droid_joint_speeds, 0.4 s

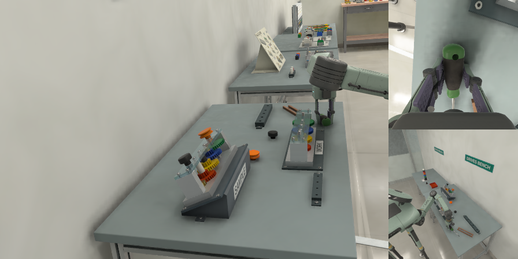R joints -22 108 81 131 71 85 -17, 468 -252 19, 0 0 -100, 100 -3 0, 34. Torso joints 603. Base. Camera 915 1337 568, 5 -95 -32, -99 -2 -11

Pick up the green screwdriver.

[-0.04, 0.10, -0.22, -0.09, -0.21, 0.15, 0.09, 1.00, 0.000, 0.000, 0.000, 0.000]
